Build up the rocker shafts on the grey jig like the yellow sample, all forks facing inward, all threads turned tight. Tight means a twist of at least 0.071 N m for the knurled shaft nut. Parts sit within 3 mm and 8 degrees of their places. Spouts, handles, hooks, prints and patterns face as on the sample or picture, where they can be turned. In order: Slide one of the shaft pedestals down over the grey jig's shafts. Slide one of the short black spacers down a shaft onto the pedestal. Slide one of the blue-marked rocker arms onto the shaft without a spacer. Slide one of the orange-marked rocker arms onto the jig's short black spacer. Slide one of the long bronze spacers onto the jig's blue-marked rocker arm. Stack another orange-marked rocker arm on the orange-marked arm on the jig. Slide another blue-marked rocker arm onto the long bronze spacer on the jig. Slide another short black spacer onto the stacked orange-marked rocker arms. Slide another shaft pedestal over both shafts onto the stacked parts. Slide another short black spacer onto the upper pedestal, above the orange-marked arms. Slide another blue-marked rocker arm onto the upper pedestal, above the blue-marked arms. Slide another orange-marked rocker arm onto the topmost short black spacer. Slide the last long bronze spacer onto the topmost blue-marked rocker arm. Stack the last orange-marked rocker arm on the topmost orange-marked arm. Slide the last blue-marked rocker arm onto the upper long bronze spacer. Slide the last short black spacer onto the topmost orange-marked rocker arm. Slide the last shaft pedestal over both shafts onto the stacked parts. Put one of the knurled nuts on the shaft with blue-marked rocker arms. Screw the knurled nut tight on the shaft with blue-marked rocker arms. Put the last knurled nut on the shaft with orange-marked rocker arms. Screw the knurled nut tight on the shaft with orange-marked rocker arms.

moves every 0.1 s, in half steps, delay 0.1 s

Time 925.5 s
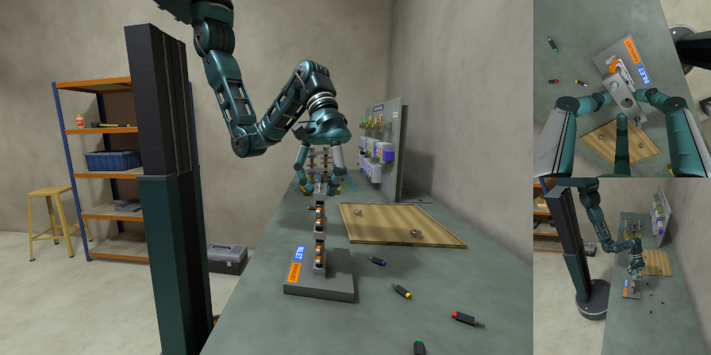C513 R534538381500600500474500597042t500472652i527516653m476514652e491516438

Rt500498501
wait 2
Rt500499500
R500498500
R500496500
R500482500
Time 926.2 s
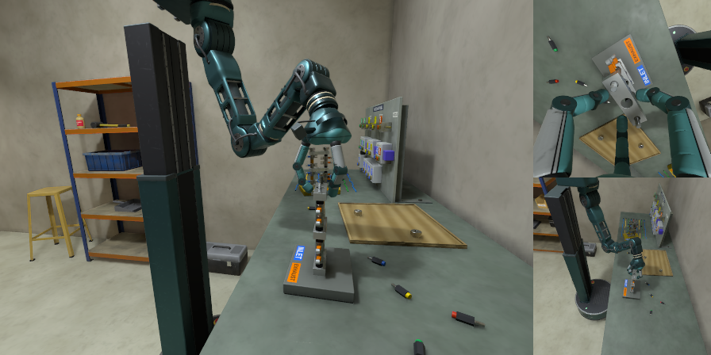C513 R534537381500600500474500597046t500468653i528516653m473515652e491516438

R502464502
R509440506
R524426513498500498500
R555440531497500493500
R582468552496498489500
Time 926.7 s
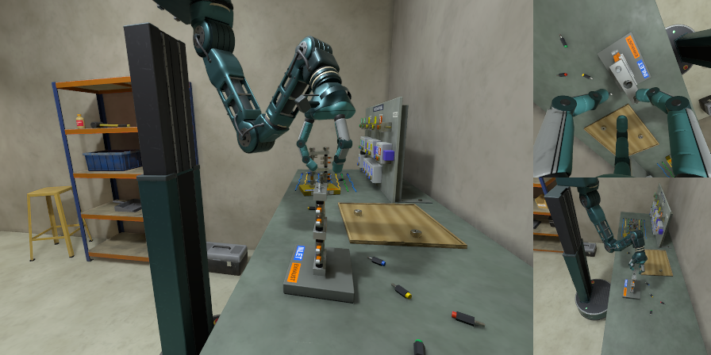C513 R537524383502600499474502597046t500468653i528516653m473515652e497512434

R589498567498496489500
R586522575498496489500
R577540579499494492500
R568548582501492494500
R559552586503492496500
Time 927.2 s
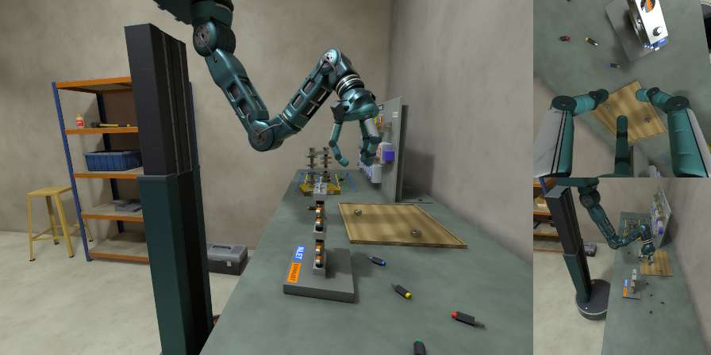C513 R562529404511599498470506595046t500468653i528516653m473515652e504513446

R555552589505492497500
R550552593504492501500
R547552596504492503500
R543550599503490505500
R539548599503490505500
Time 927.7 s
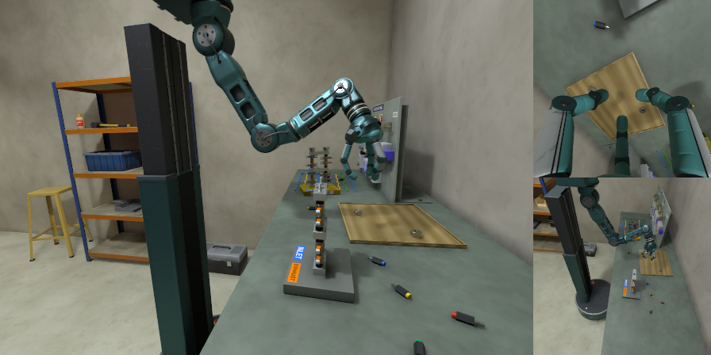C513 R574542427510600501463503593046t500468653i528516653m473515652e505514455

R534546602501492506500
R532546603499492506500
R528550603499492506500
R522558600499492506500
R519572587499494506500
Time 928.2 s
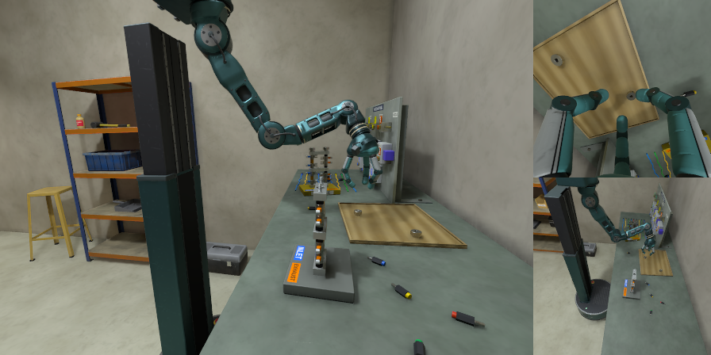C513 R583556455503600501456500590046t500468653i528516653m473515652e509513466

R514582570497494506500
R507582540
R502572513
R498542500
R498512498
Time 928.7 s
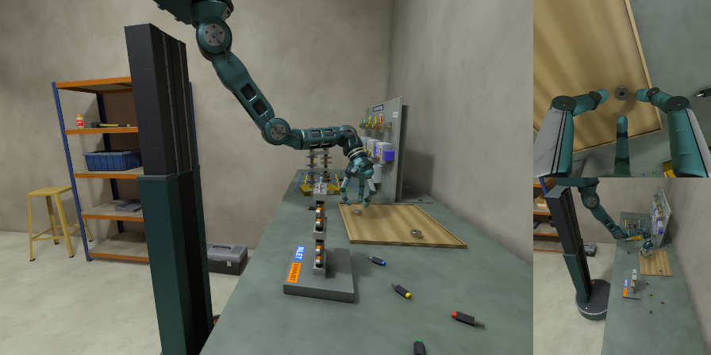C513 R585576468500600499453501588046t500468653i528516653m473515652e512510473

hold
hold
R500500500
hold
hold
hold
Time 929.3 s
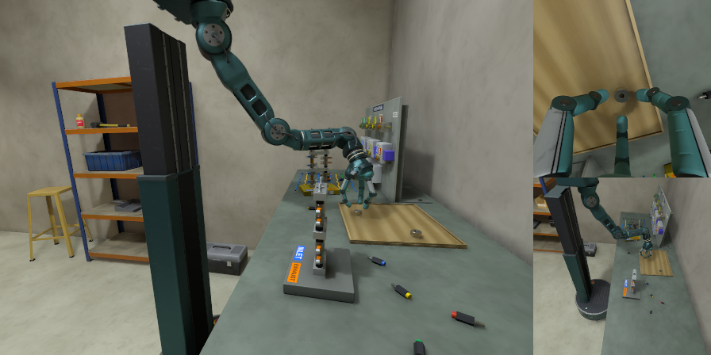C513 R585576468500600499453501588046t500468653i528516653m473515652e512510473

R500506500t500502500i499499500
R500514500502500500500t500509497i488493496m510494497
R500522498t500502500i497499500m501499501
R498526498t500505498i493496497m506497498
R498524498t500515495i483490492m517490492
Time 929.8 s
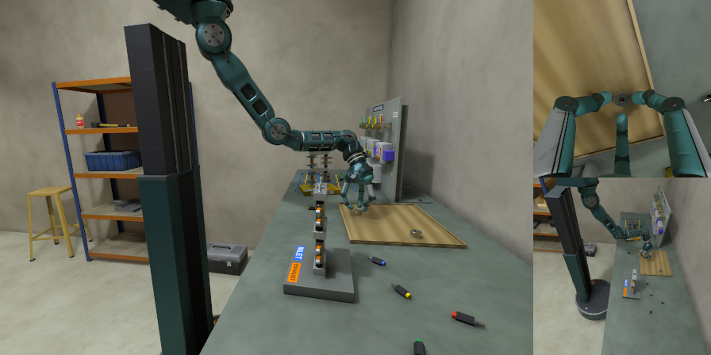C513 R585580467500600500453500588035t500473651i522513651m478513652e513510473

R500518498t500499501i502501501m499501501
Ri507504503
Rt500491503i510506504m491505504
Rt500496501i505503502
Rt500499500m498501500
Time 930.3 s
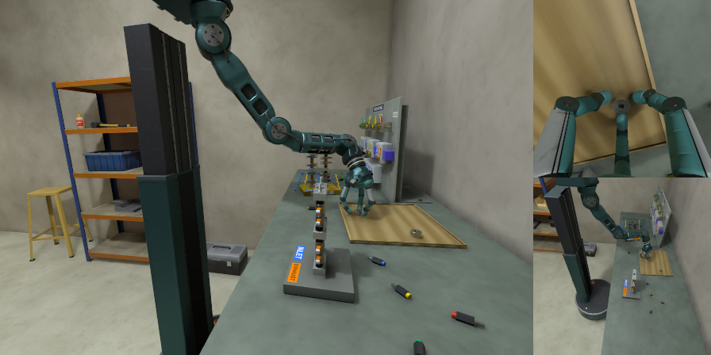C513 R585583467500600500453500588039t500472652i524514652m476514652e513510473

Rt500503500i497498500m503498500
Rt500509500i492495500m508495500
Rt500512500i489494500m511494500
Rt500502499i496498499m503498499
Rt500504498i493496497m507496497
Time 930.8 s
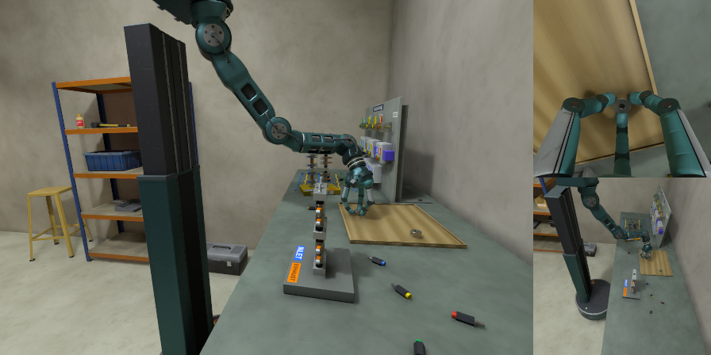C513 R585583467500600500453500588024t500480653i517510653m482510653e513510473

Rt500504497i494496496m507496496
Rt500505498i495497497m506496497
Rt500504499i497498498m504497498
Ri497498499
R500500500
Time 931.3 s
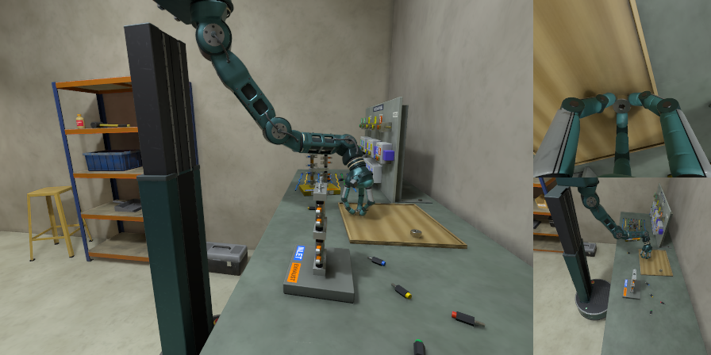C513 R585583467500600500453500588023t500480652i517510652m483510652e513510473

hold
hold
R500498500
R500490500
R500476500
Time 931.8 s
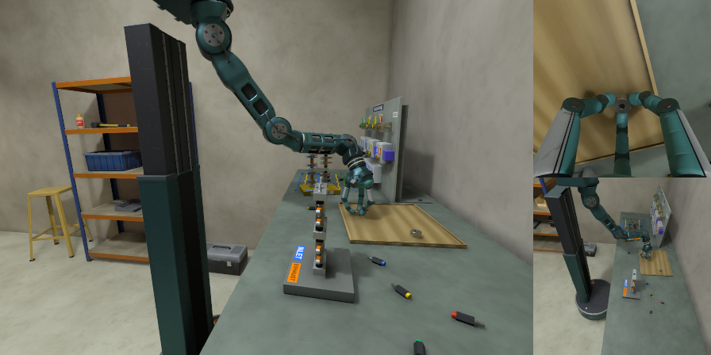C513 R585583467500600500453500588024t500480652i517510652m483510652e513510473

R500444490500502500500
R497414473
R493408448502504498500
R491416425503506496500i495497498m505496498
R490426413503506496500t500505498i494496497m506496497
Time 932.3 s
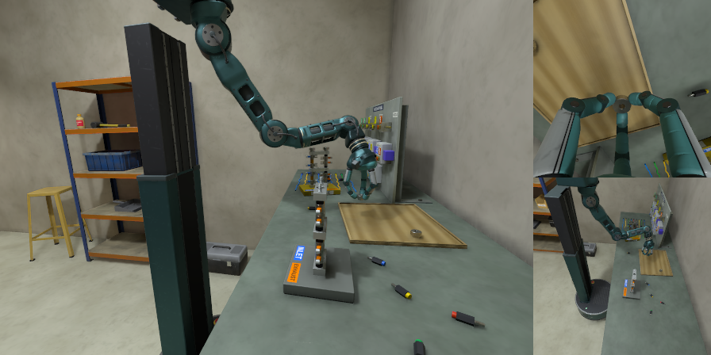C513 R584564459501600501455500589024t500480652i517510652m483510652e510512470

R486432410502506498500i494496497m506495497
R484434410500506498500m506495497
R482434411501506496500m506495497
R475432412501506496500i495496498m506495497
R472432411501508496500
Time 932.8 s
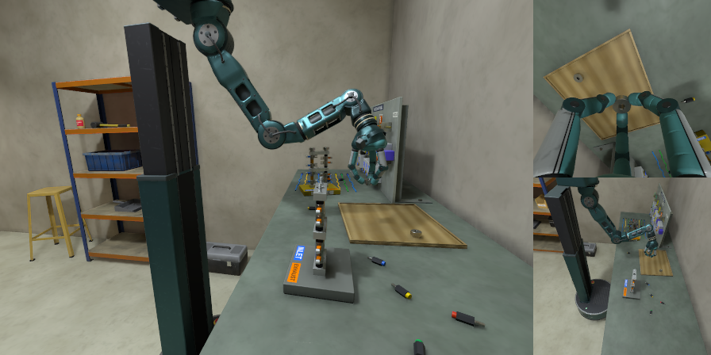C513 R580546435505600503460499592023t500480652i517510652m483510652e509512460

R467434413501508496500
R463434414500506498500
R460434419498504498500i495496497m506495497
R457438423498506498500i495496497m506495497
R458450431498506500500i495496497m506495497
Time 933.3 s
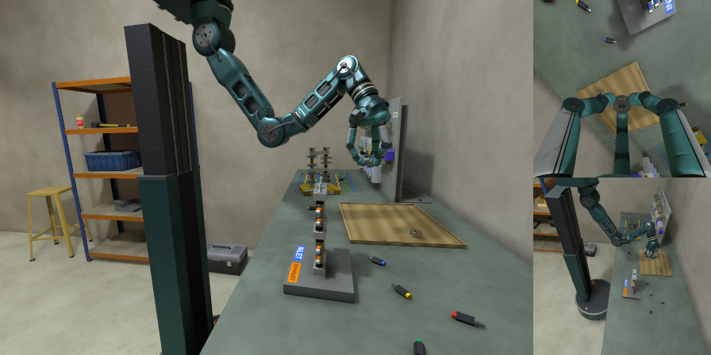C513 R570527412509600503465501594023t500480652i517510652m483510652e510510448

R465466445i495496498m506495497
R481482470i495496498m506495497
R496494491i495496498m506495497
Rm506495497
Ri495496497m506495497
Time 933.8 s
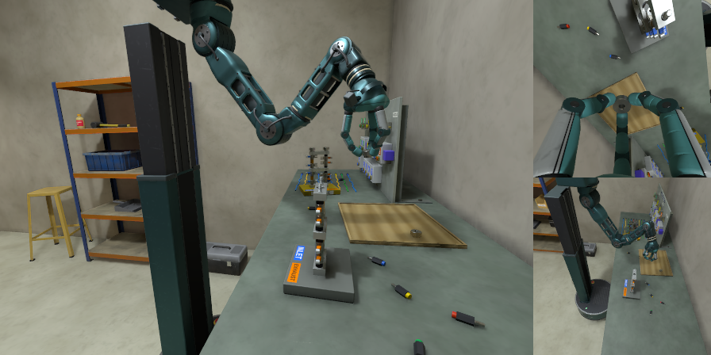C513 R564521402509600502467501595023t500480652i517510652m483510652e510508441

Ri495496497m506495497
R500500500500502500500i495496498m506494497
R498500500i495496498m506494497 B496500500
Ri495496498m506494497 B485500500
Ri495496498m506494497 B470500500
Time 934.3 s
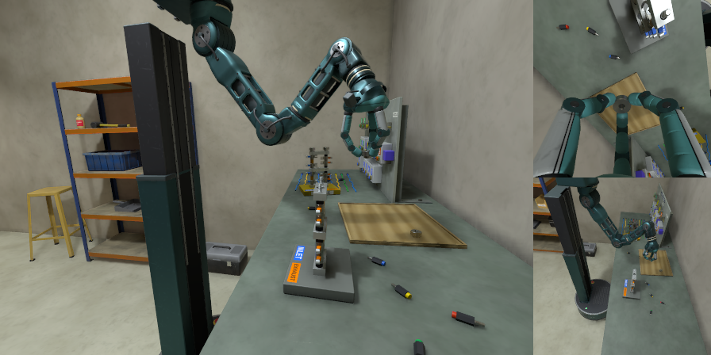C513 R564521402509600502468501595023t500480652i517510652m483510652e510508441

Ri495496498m506494497 B457500500
Ri495496497m506494497 B448500500
Ri496497498m504495498 B444500500
Rt500504498i497497498m503496498 B445500500
Ri498498499m504496498 B452500499
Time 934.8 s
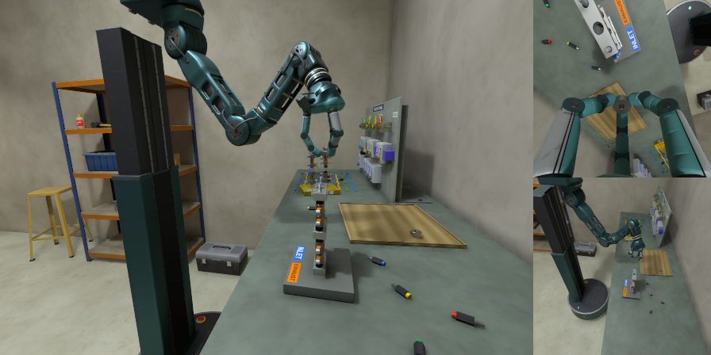C513 R537521408509600502468501595023t500480652i517510652m483510652e487508446

Ri497497499m504496498 B464500499
Rt500504499i497497499m504496498 B479500500
Rm504496498 B493500502
Ri497497498m504496498 B500500510
Ri497497498m504495498 B501500522
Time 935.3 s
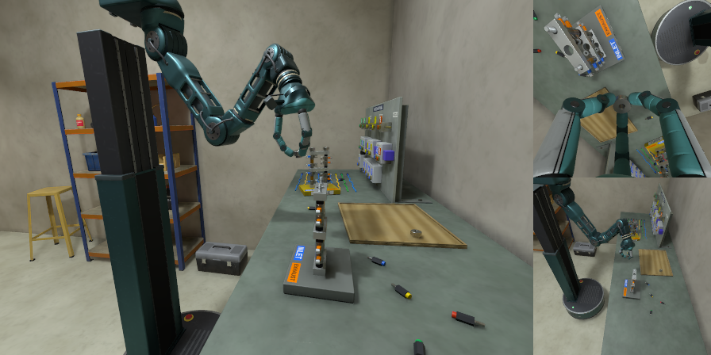C513 R524521411509600502468501595024t500480652i517510653m483510652e471508450

R506502501i497497498m504495498 B501500536
Ri497497499m504495498 B500500547
R495496505i497497499m504495498 B500500557
R497498504500498500500i497497499m504495498 B500500565
R502500502i497497498m504495498 B500500571
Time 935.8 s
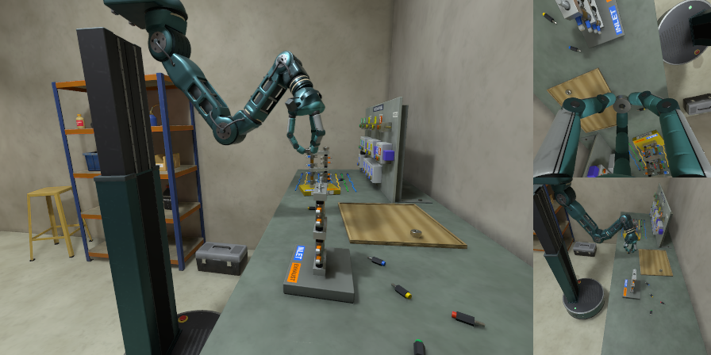C513 R535521432508600503453501588024t500480652i517510653m483510652e475508460

Ri497497498m504495498 B500500574
Ri497497498m504495498 B500500575
Ri497497499m504495498 B500500574
Ri497497499m504495498 B500500571
Ri497497499m504495498 B500500566
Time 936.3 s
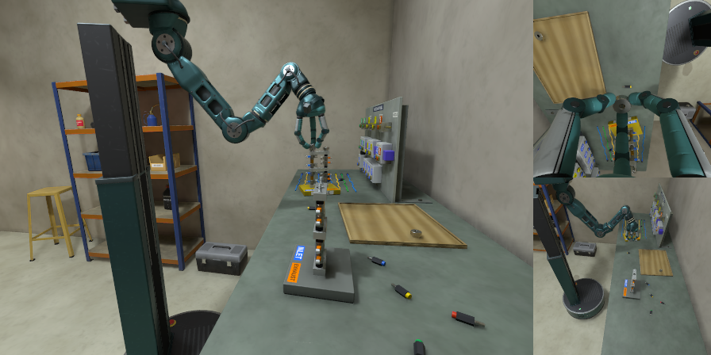C513 R543521469507600506429501571024t500480652i517510653m483510652e478508479

Ri497497498m504495498 B500500557
R500500498i497497498m504495498 B500500547
Ri497497498m504495497 B500500536
Ri497497499m504495498 B500500524
R499500496i497497499m504495498 B500500511
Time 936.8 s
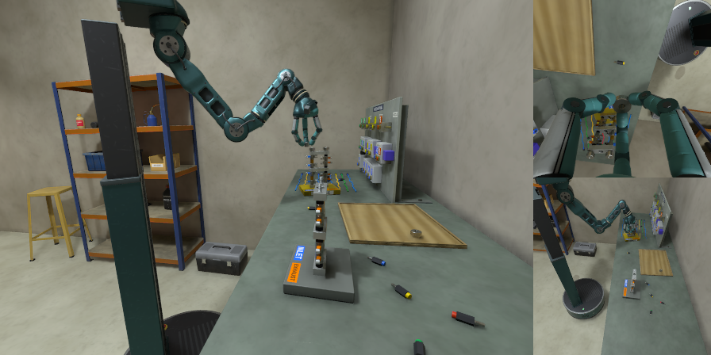C513 R543521495506600507418501557023t500480652i517510652m483510652e476508493

Ri497497499m504495498 B506500502
Ri497497498m504495498 B517500499
R504500501500502500500i497497498m504495498 B532500499
Ri497497498m504495498 B544500499
Ri497497499m504495498 B554500499
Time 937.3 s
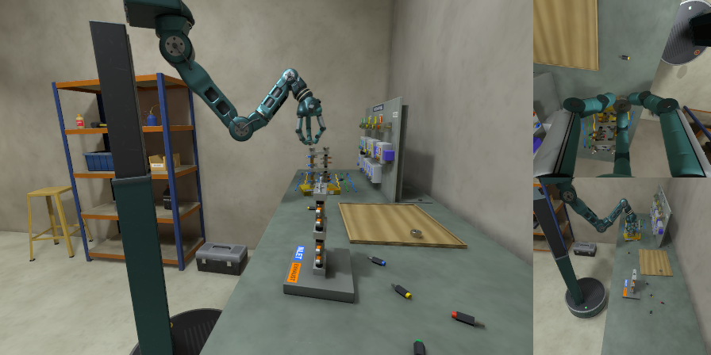C513 R550520498507600507418501557023t500480652i517510652m483510652e482508497

Ri497497499m504495498 B559500500
Ri497497499m504495498 B559500500
Ri497497498m504495497 B556500500
Ri497497498m504495497 B550500500
Ri497497498m504495498 B540500500
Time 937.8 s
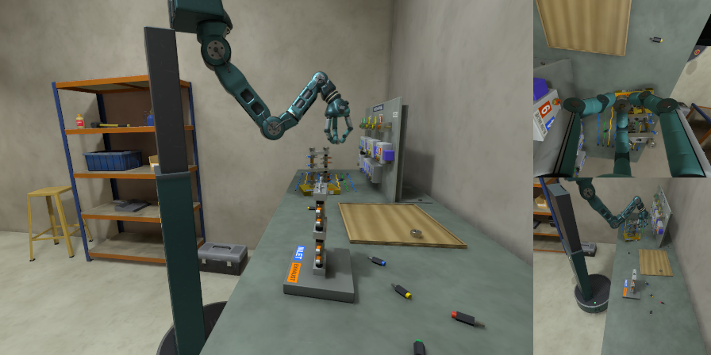C513 R580521512506600507418501557023t500480652i517510652m483510652e510508510

Ri497497499m503495498 B527500500
Ri497497499m504495498 B512500500
Ri497497499m504495498 B502500495
Ri497497498m504495498 B498500484
Ri497497498m504495498 B499500470
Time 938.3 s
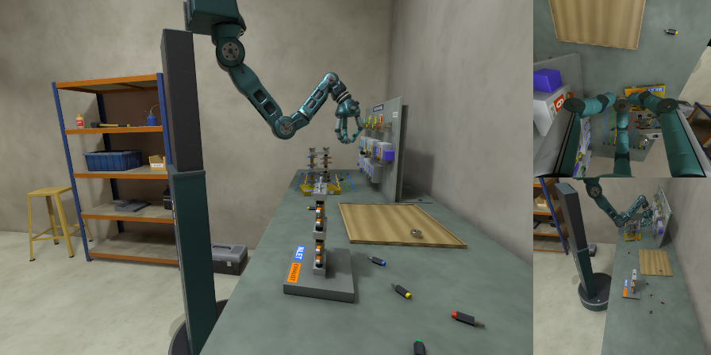C513 R589521515506600507418501557024t500480652i517510653m483510652e522508515

R501500496i497497498m504495498 B500500458
Ri498497499m504495498 B501500447
R508504499i498497499m504495498 B500500439
Ri498497499m504495498 B500500432
Ri497497499m504495498 B500500427
